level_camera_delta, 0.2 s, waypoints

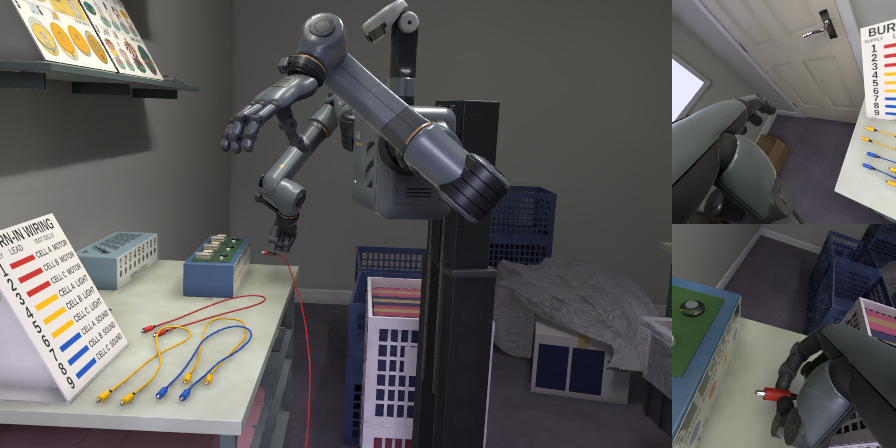R -174 426 2047, -34 94 -7, 22 15 96, 0, tips 15 31 108, 24 50 110, 6 45 63, -14 43 56. L -105 73 1156, -1 100 -1, 64 1 77, 96, tips 17 37 106, 32 -130 106, 6 -131 107, -21 -131 103. Base. Camera 1307, 1 16 99, 100 -4 0

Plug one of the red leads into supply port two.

R501505500500500500499t503514494i499486490m500500501r500500500 L501499500500500500500t501500500i500500499r500500500 B500500500
